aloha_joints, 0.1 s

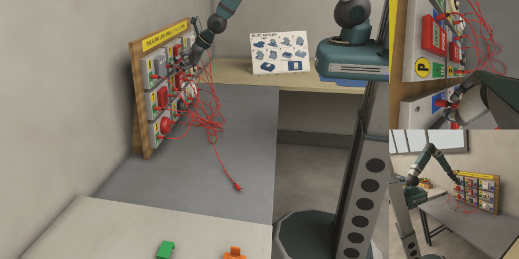R joints -13 38 108 -5 139, 684 152 1129, 75 57 -33, 3 -53 -85, 10, tips 15 29 124, 15 65 125, 7 43 70. Torso joints 835. Base. Camera 155 1236 1442, 34 -83 -45, -93 -36 -4
[-0.223, 0.663, 1.888, -0.095, 2.430, 0.10, 0.015, 0.029, 0.124, 0.015, 0.065, 0.125, 0.007, 0.043, 0.070, 0.835, 0.000, 0.000, 0.000]

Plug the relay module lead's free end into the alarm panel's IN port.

[-0.223, 0.664, 1.888, -0.095, 2.430, 0.11, 0.015, 0.029, 0.124, 0.015, 0.066, 0.125, 0.007, 0.043, 0.073, 0.835, 0.000, 0.000, 0.000]
